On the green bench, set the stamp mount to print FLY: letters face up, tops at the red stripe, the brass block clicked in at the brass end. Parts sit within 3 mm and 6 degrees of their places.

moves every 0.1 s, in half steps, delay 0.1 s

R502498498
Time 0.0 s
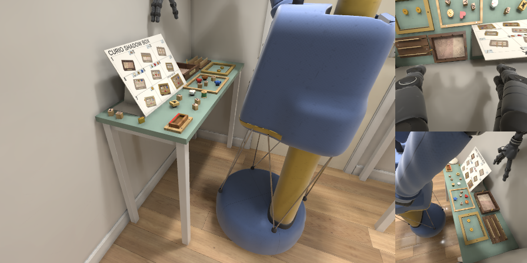C534 R457531578500600501448501414152t500408677i515590678m485590678e568435598

B498503502
B492511506
R501496492 B484522511
B477532516
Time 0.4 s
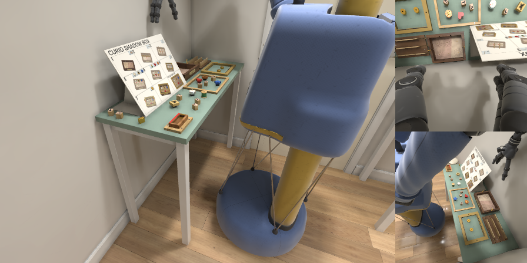C534 R456531570500600500450500413152t500408677i515590678m485590678e566435591

B471539521
B466545524
B463549526
B463550526
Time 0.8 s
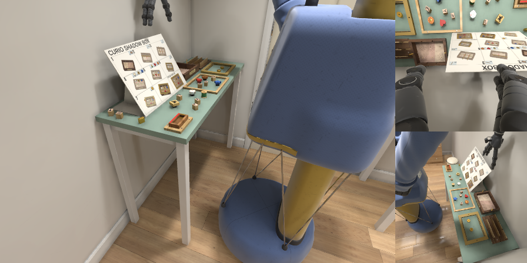C534 R452530535500600501456500410152t500408677i515590678m485590678e561435565

R500498500 B464548526
B468542523
B473536520
B480528515
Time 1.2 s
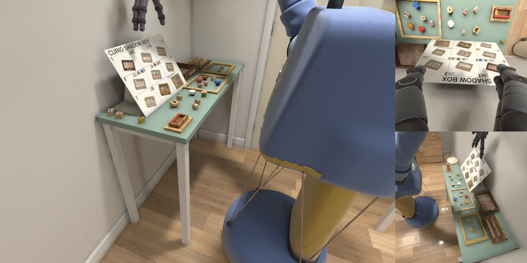C534 R450530501500600501462501407152t500408677i515590678m485590678e557435539

B487518509
hold
hold
Rt500501500i500499500m500499500 B500500500
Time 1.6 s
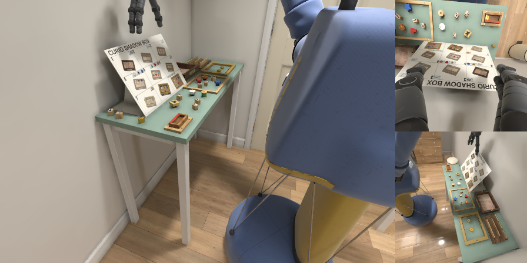C534 R450531493500600501464501407152t500408677i515590678m485590678e556435532

R504498498t500509500i500491500m500491500
R508500492t500512500i500488500m500488500
R518510502502502500500t500511500i500489500m500489500
R526522518500504500500t500509499i500490499m500490499
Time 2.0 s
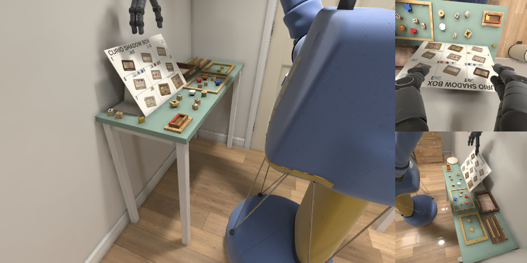C534 R452532494500600501463501407137t500419677i515579679m485579679e557435534

R538534532500504500500t500507500i500489500m500489500
R550544538500506500500t500506500i500489500m500489500
R560552542500508500500t500506500i500488500m500488500e538526568
R564556546500508500500t500507500i500489500m500489500e542528568
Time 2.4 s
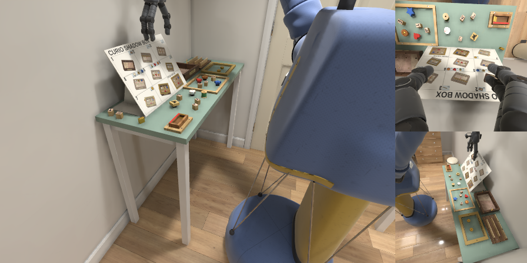C534 R460540501500600501460501408118t500427677i515568678m485568678e561439543

R564558546500508500500t500507500i500489500m500489500e542532570
R564558548500508500500t500508500i500489500m500489500e542536568
R564558548500508498500t500508500i500488500m500488500e544538566
R566558548500508498500t500509500i500488500m500488500e544540562
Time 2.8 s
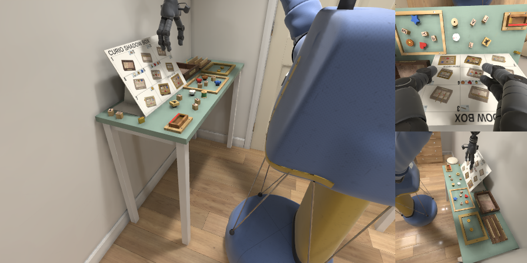C534 R474554512499600501454500411097t500435677i515554678m485554678e571445558

R564558548500508500500t500509500i500488500m500488500e546540560
R564558548500506500500t500509500i500488500m500488500e548540560
R566556548500506498500t500509500i500488500m500488500e548542558
R566558548500508498500t500510500i500488500m500488500e550546556
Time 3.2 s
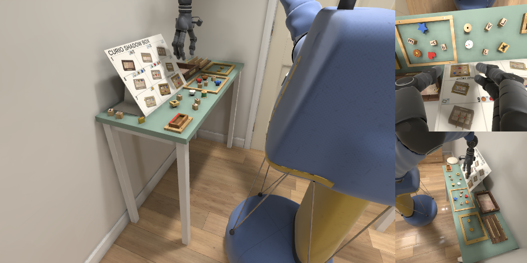C534 R490569525500600500449500414069t500447677i515539678m485539678e585456574

R564558548500508500500t500511500i500487500m500487500e548566564
R564558548502508500500t500512500i500489500m500489500e546582572
R562558546502508500500t500512500i500494500m500494500
R556558542500508498500t500513500i500497500m500497500
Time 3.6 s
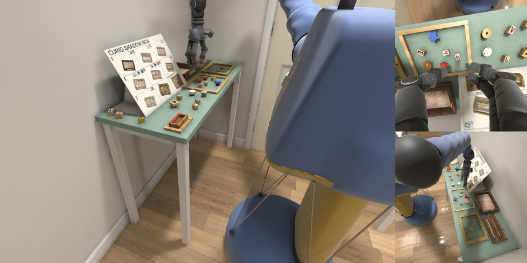C534 R504582536499600500444500417043t500461677i515526678m485526678e596470588

R544560532500506498500t500513500
R534562522t500504499i500495499m500495499e520544528
R522558512502502500500t500513495i500488496m500488496e508534520
R512550504t500503500i500500499m500500499e498530516
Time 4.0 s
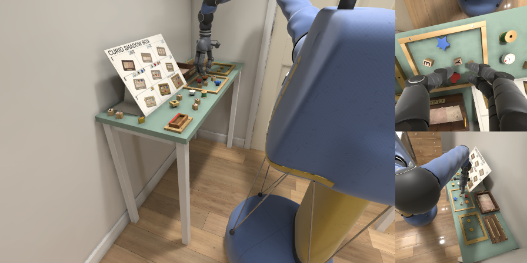C534 R511595541500600499442500419030t500471677i515523678m485523678e601478594

R504536502i500503501m500503501e494524510
R500522500e496516506
R500508498
hold
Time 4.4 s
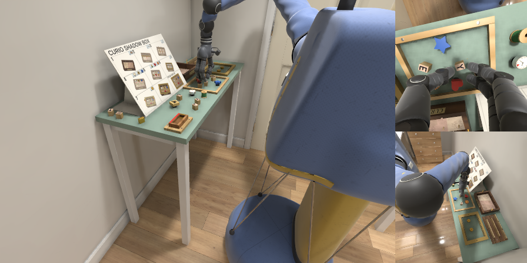C534 R512602542500600500441500419027t500474677i515524678m485524678e600482595

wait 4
R502496496
R502494494
hold
hold
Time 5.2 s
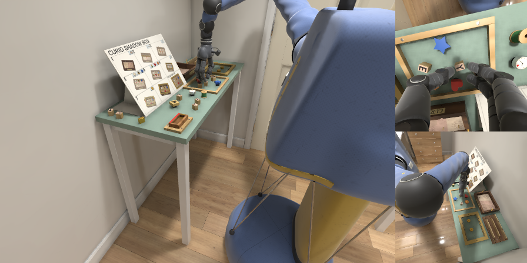C534 R512602542500600500441500419027t500474677i515524678m485524678e600482595

hold
R500502502
R498508506500502500500
R498512508
R498514508e500530516
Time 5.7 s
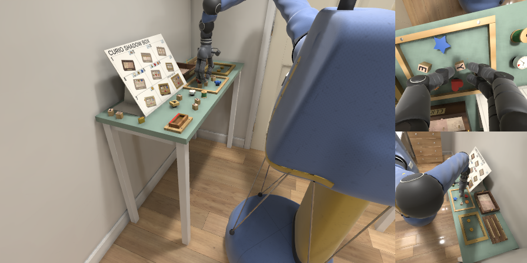C534 R512603543500600500441500420027t500474677i515524678m485524678e600484596

R500518504e498540520
R502520500e496538516
R502518496
R500512496
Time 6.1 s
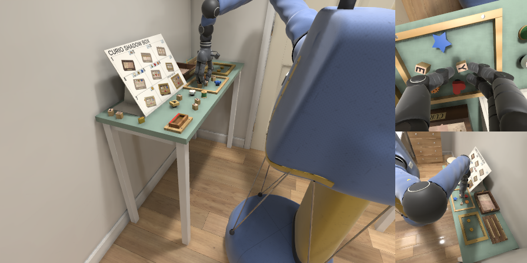C534 R511608544500600500440500420027t500474677i515524678m485524678e598490599

R500504498m500501500
R502502498i500501500
hold
Rt500506500i500495500m500495500
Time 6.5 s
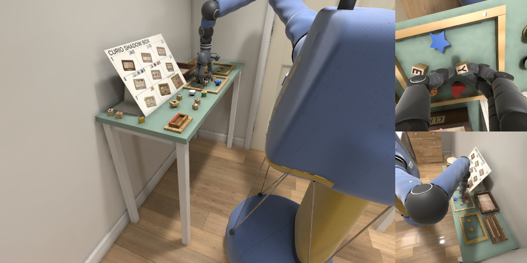C534 R511609544500600500440500420028t500474677i515524678m485524678e598490599

hold
Rt500506500m500495500
Rt500502499i500498499m500498499
Rt500504498i500497499m500498499
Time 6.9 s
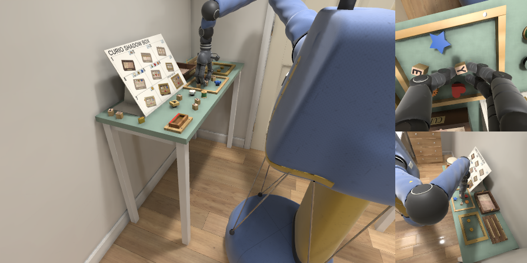C534 R511609544500600500441500420019t500479677i515521679m485520678e598490599

Rt500507497i500494498m500496498
Rm500496499
Ri500493498m500496499
Rt500506498i500492497
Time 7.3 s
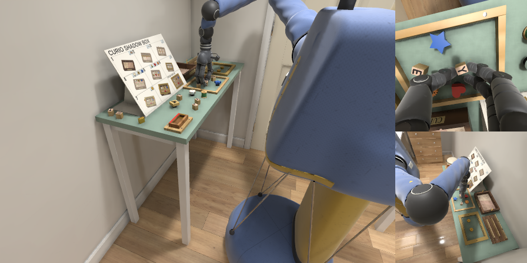C534 R511609544500600500441500420015t500481676i515521678m485516677e598490599

hold
hold
Rm500499500
hold
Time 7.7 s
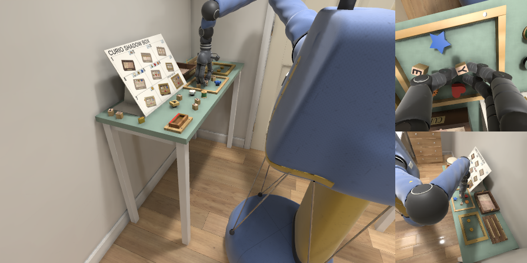C534 R511609544500600500441500420013t500481676i515521678m485514676e598490599

hold
R500480498
R500462498
R500442496
R500434494500496500500e516474490
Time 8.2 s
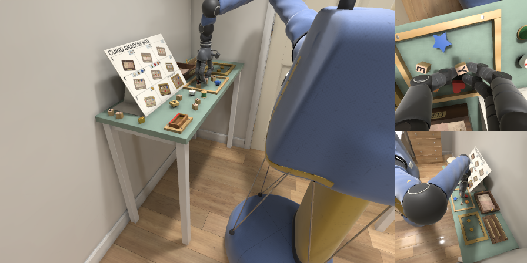C534 R511602544500600500440500420013t500481676i515521678m485514676e600488598

R498444484500486500500
R494460470500472500500
R488478452500450500500
R484490438502432500500e456472478
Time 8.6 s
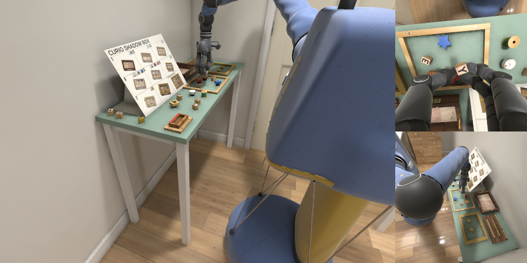C534 R510594538500600500460500408013t500481676i515521678m485514676e598482595

R484496426502420500500e448468474
R484498420500414500500e446470472
R482498418500412502500e444474472
R482498420500412502500e442476468
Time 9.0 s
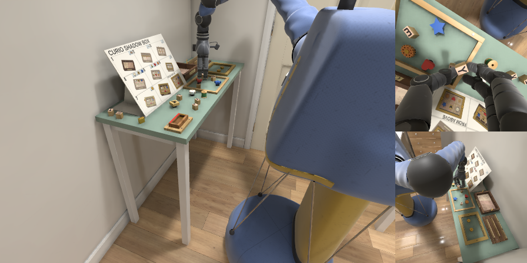C534 R506594524500600501514501401013t500481676i515521678m485514676e588475589

R482498420500412500500e442478468
R482498418500412500500e440478464
R482496418500412502500e444480464
R482496420500412502500e444480462
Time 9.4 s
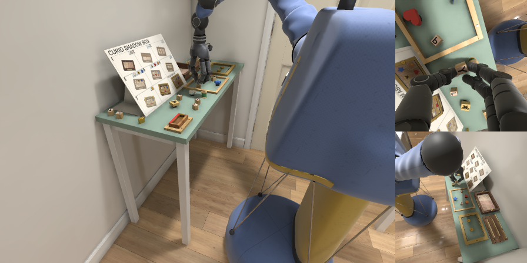C534 R501594504499600502578502438013t500481676i515521678m485514676e570467578

R482498420500412500500e444480460
R482498420500412500500e442482454
R482498418500412500500e444484452
R482496420500412500500e446484450
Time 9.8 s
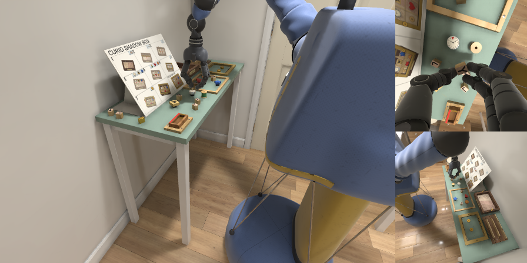C534 R498594489498600502600502491013t500481676i515521678m485514676e560463569

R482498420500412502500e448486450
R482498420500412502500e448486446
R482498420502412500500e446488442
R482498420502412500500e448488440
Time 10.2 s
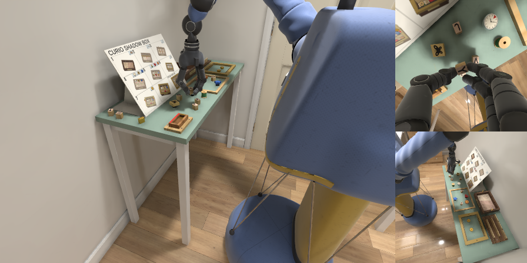C534 R493594472497600502583501555013t500481676i515521678m485514676e547458556

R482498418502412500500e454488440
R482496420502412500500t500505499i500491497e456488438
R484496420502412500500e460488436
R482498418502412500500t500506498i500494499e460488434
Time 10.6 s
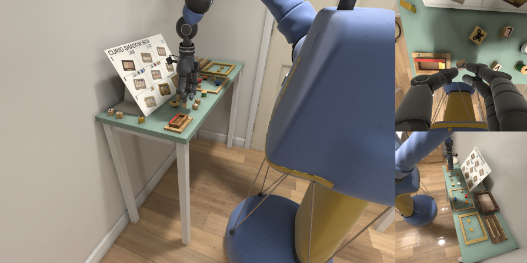C534 R489593455497600503531498595008t500484675i515516676m485514676e536454540

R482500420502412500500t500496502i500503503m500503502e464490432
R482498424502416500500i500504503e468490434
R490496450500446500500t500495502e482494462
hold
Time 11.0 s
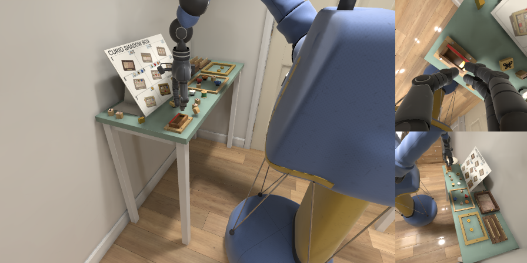C534 R485594438496600503469496595011t500483676i515516678m485516678e528451523

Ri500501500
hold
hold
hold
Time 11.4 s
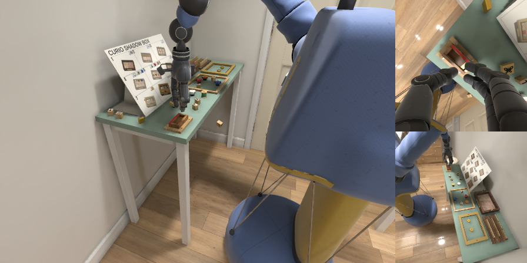C534 R485594438496600502467497594012t500482677i515517678m485516678e527450522

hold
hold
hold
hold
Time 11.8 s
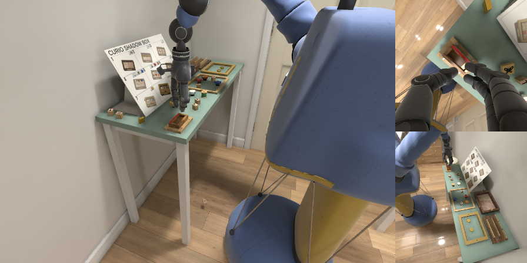C534 R485594438496600502467497594012t500482677i515517678m485516678e527450522

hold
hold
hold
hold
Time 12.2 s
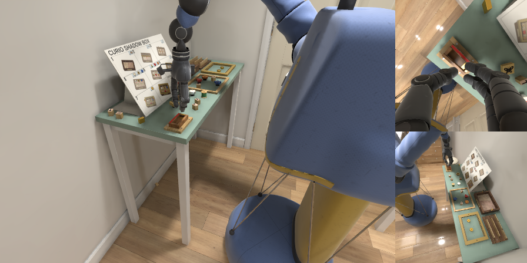C534 R485594438496600502467497594012t500482677i515517678m485516678e527450522

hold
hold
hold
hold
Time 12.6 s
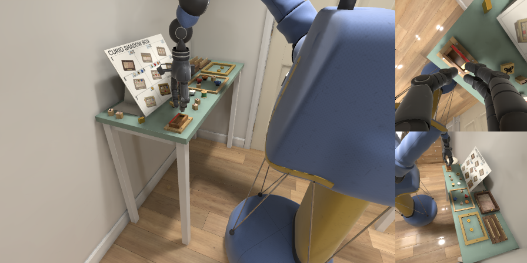C534 R485594438496600502467497594012t500482677i515517678m485516678e527450522

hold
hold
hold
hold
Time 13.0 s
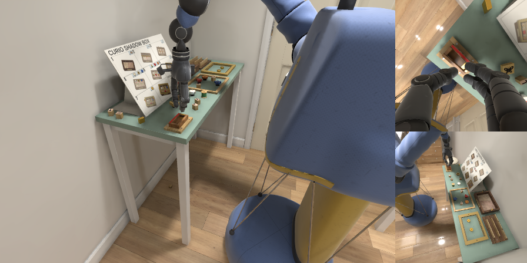C534 R485594438496600502467497594012t500482677i515517678m485516678e527450522

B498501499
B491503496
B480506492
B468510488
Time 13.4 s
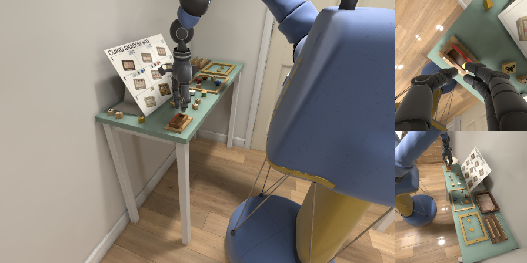C534 R487594438496600502468497595012t500482677i515517678m485516678e529450522

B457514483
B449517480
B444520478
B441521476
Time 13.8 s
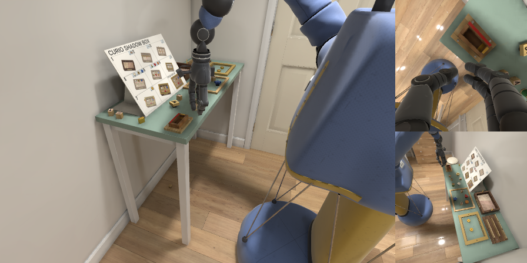C534 R505593431496600502473497596012t500482677i515517678m485516678e549450513

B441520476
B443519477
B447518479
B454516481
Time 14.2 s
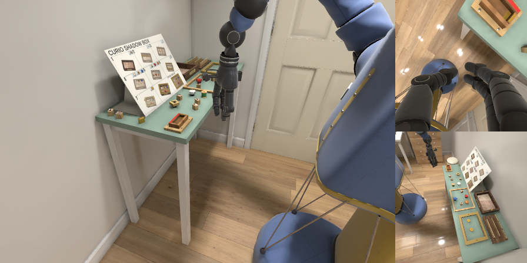C534 R529593420496600502480497598012t500482677i515517678m485516678e582450497

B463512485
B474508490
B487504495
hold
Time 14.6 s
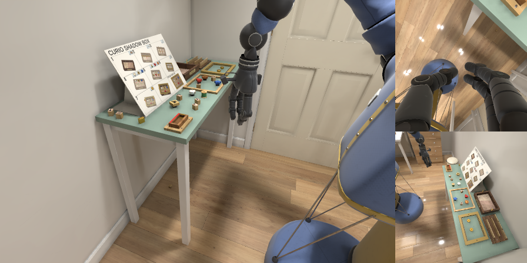C534 R539593414496600503483497599012t500482677i515517678m485516678e595451490

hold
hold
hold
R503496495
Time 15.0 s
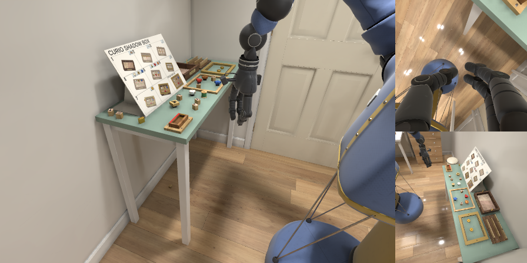C534 R539594415496600502483497599012t500482677i515517678m485516678e595450490

R502502498
R500510498e499514504
R500516498e501522504
R500522498e501528504
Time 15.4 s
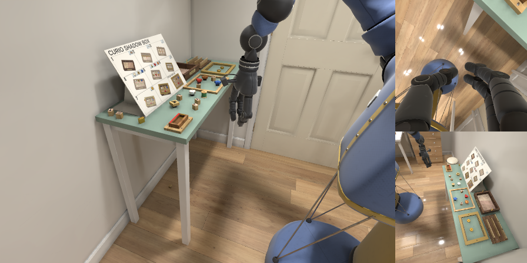C534 R539595415497600503483497599012t500482677i515517678m485516678e594451490

R500526498e500530502
R502532498e500538502
R502538498e499544504
R502544498e495548505
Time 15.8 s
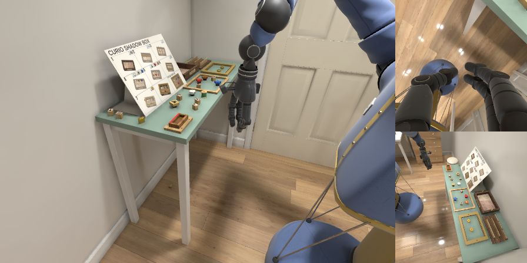C534 R539602415496600503483497599012t500482677i515517678m485516678e595458490

R500550498e490550504
R500546498e494548503
R501538496e500544502
R501538496e500544502
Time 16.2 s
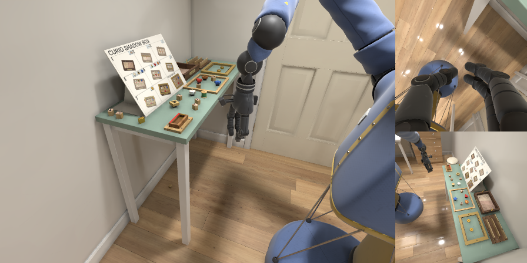C534 R538614415497600503483497599012t500482677i515517678m485516678e594470490

R502540498e500544502
R500540498e501544504
R500542498e499546504
R500540498e499546504
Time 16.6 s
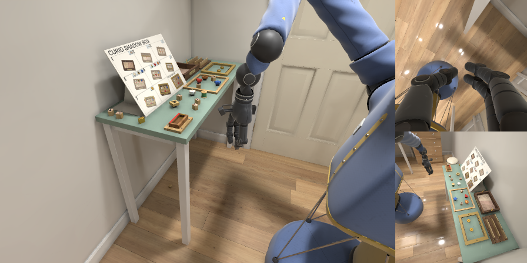C534 R538623415496600502483497599012t500482677i515517678m485516678e594479490

R502540498e498544502
R502538498e500542502
R502540498e498544502
R500538498e499544504
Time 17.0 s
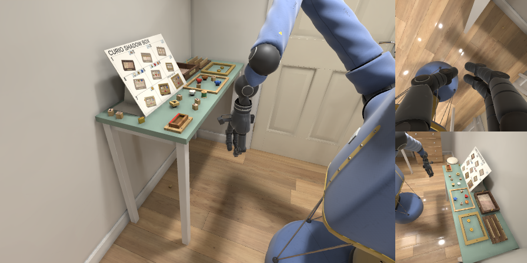C534 R539632415496600503483497599012t500482677i515517678m485516678e593488490

R500538498e499542504
R500536498e500542502
R502540498e498544502
R502536498e500542502
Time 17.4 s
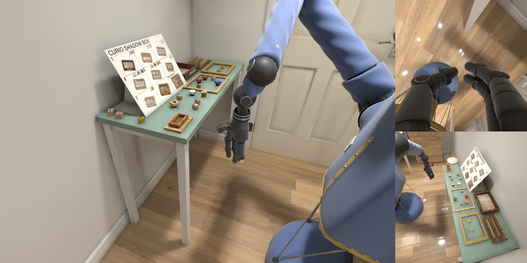C534 R538641415496600503483497599012t500482677i515517678m485516678e593497490

R500540498e498544502
R500540498e498544502
R502538498e499544504
R502536498e501542504
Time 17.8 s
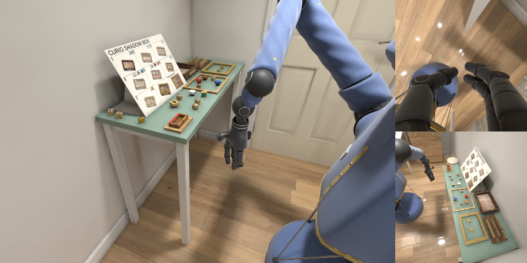C534 R538649415497600503483497599012t500482677i515517678m485516678e593504490

R500540498e498544502
R500540498e498544502
R500536498e500542502
R502538498e500542502
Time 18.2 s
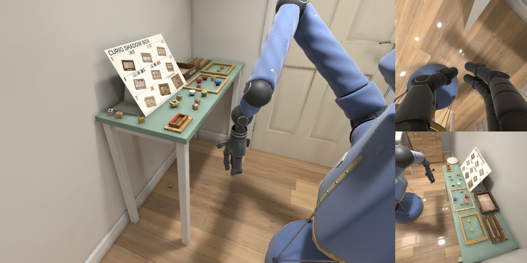C534 R538659415497600503483497599012t500482677i515517678m485516678e594515490

R502542498e498546502
R500542498e499546504
R500540498e499544504
R500538500e498542502
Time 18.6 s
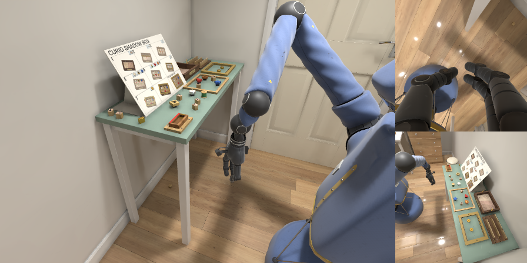C534 R538668415496600502483497599012t500482677i515517678m485516678e593524490

R502534500e500540502
R502536498e500542502
R500540498e498544502
R500540498e498544502
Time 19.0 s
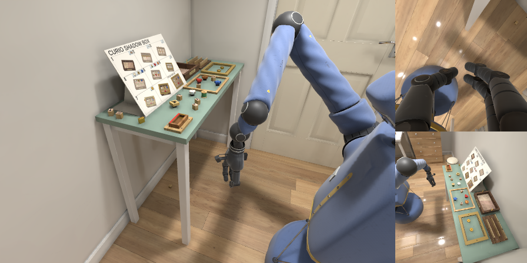C534 R539676415496600503483497599012t500482677i515517678m485516678e594531490

R500538498e498544502
R502538498e500544502
R502538498e500544502
R500538498e501544504
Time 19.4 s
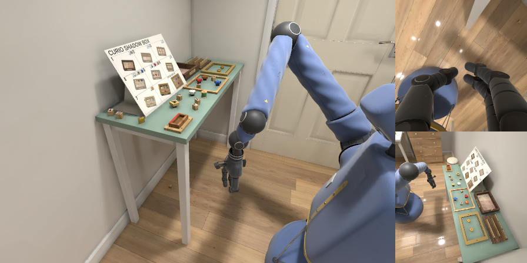C534 R539686415497600503483497599012t500482677i515517678m485516678e594542490

R500534500e503540504
R500526500e507536503
R500520498e504528501
R500514498e500518502
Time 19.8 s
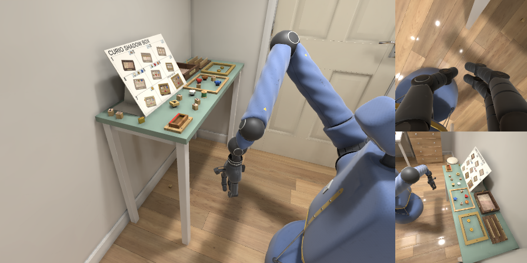C534 R539692415496600502483497599012t500482677i515517678m485516678e595549490

R500508498e496510503
hold
hold
hold
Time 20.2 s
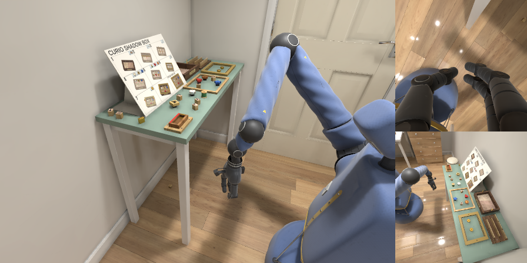C534 R538694415496600502483497599012t500482677i515517678m485516678e595550490

hold
R500500500500502500500
R498500500500504500500
R496502503498508502500
R496506503498512502500
R495508505498514502500
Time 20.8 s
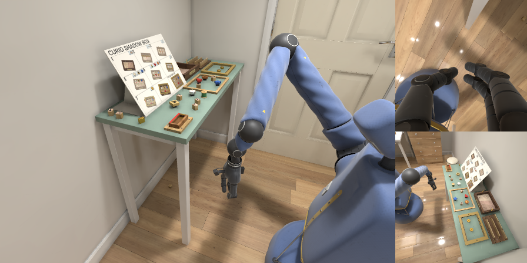C534 R538694415496600502488498599012t500482677i515517678m485516678e594552492

R493508505498518502500
R491510508496522503500
R490514510496526503500
R488516512497530505500
